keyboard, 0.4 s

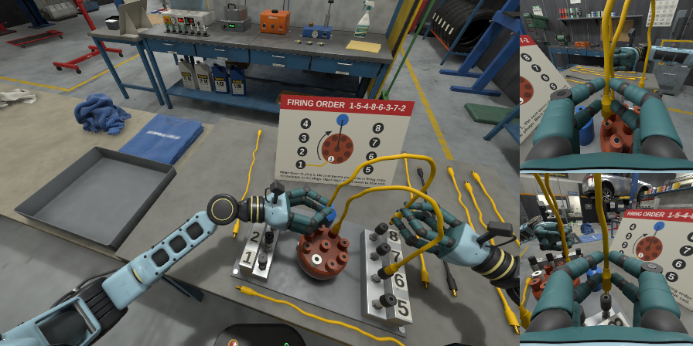R 323 396 225, -71 4 70, 70 0 71, 4, tips 18 -10 130, 19 10 129, -19 13 130, -19 -12 130. L 142 396 234, 100 5 1, 1 -1 -100, 3, tips 18 11 129, 19 -9 129, -19 -12 130, -19 12 130. Base. Head 0 49. Camera 591, 0 75 66, 100 0 0

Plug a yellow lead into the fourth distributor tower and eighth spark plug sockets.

R> a1 f2 w2 x4 L> d2 f2 x3
